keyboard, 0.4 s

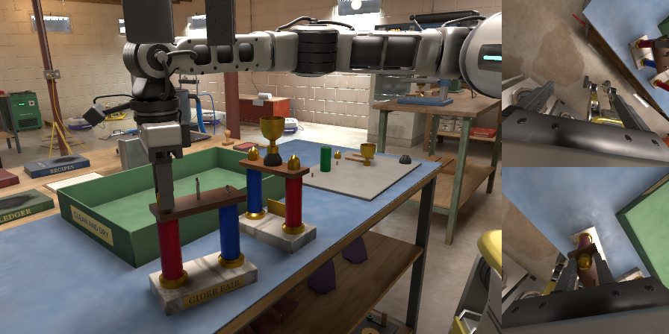R -140 212 533, 0 100 0, -38 0 92, 33. L -34 -17 238, 0 100 0, 19 0 98, 110. Base. Camera 1245, -1 30 95, 100 3 0

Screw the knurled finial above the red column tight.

R> x14
